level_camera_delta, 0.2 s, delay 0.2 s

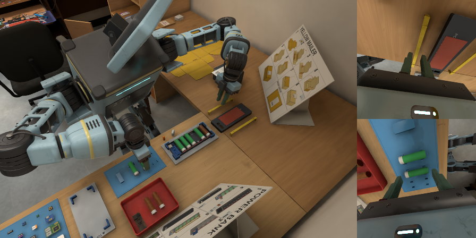R -174 760 433, 0 100 0, -57 0 82, 77. L 176 749 738, -21 97 -13, 57 1 -82, 22. Base. Camera 802, -3 77 64, 100 4 0

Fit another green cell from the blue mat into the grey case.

R499507499500499500500
